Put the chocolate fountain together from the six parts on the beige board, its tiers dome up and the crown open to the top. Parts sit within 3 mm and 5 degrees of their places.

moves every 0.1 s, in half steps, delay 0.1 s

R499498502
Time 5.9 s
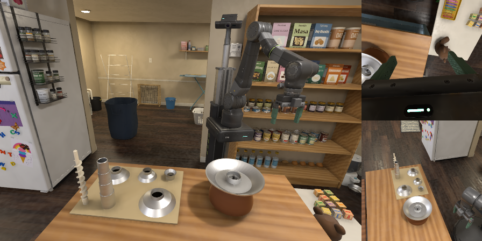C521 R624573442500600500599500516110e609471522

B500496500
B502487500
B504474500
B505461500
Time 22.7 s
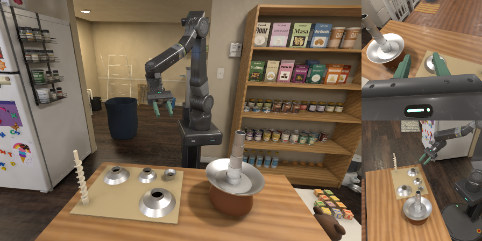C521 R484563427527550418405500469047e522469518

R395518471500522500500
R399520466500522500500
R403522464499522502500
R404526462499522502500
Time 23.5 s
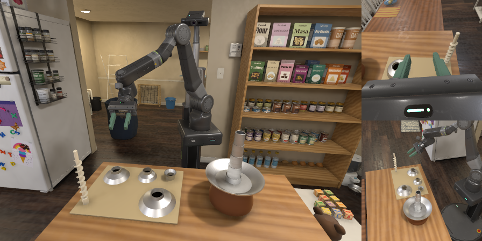C521 R439573412501550413400501499047e497480502

R413532453499512502500
R420530454502510501500
R437524464
R459516475499502502500
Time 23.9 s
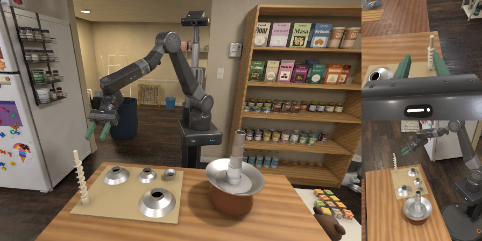C521 R420580402493550414400501508047e485490493

R479506487
hold
R503498500
hold
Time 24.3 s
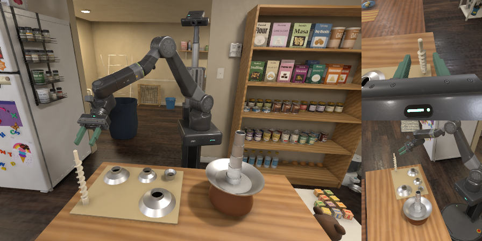C521 R414583399492550414400500509047e481495490

hold
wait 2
R503498500
hold
hold
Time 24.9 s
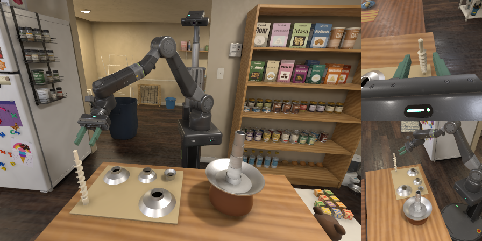C521 R414583398492550414400500509047e481495489

hold
R502500484500500500492
R499504464
R498508452
R498506452
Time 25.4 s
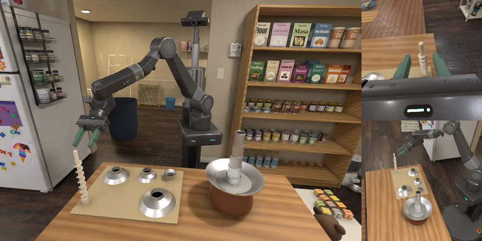C521 R414583394492550414400500509040e481496487

R500504460
R500502473
R501500481
R501500486
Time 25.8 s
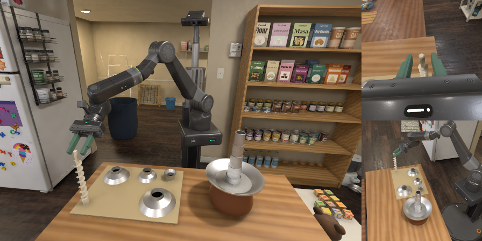C521 R413585385492550414400500509039e480501482

R500498493
R500498500
hold
R500498503500502500462
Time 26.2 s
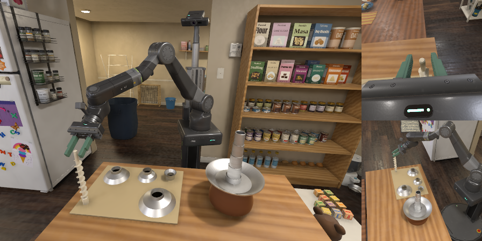C521 R413585383492550414400500509039e480502480

hold
hold
hold
hold
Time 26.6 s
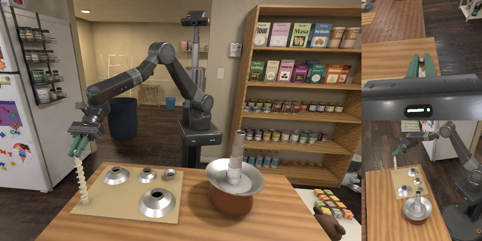C521 R413585383491550414401500510011e480502480

hold
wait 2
R502470501
R503438502
R505412504500498500500
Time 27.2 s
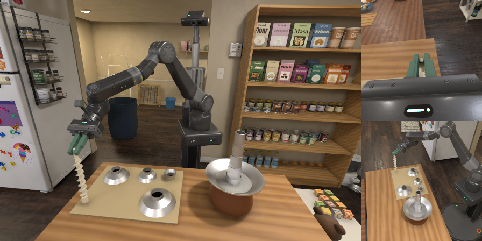C521 R413581383491550414401500510011e481501481

R510400503500496500500
R532400504499492502500
R556410504499490502500
R580428506500486500500
